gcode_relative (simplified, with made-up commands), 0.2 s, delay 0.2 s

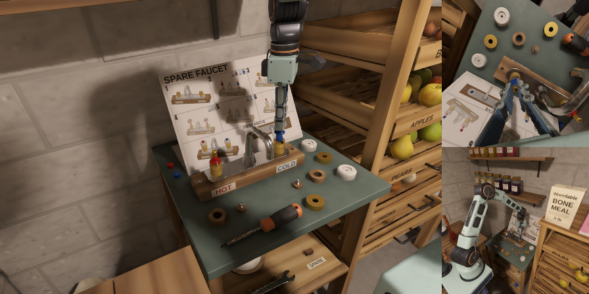R 531 -33 144, 1 0 -100, -70 71 -1, 12. Base. Camera 24 357 474, 78 -32 -54, -43 -90 -8

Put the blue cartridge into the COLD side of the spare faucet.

G91 G1 X0.2 Y-0.2 Z-4.7 A0.0 B0.0 C0.0 S0.0
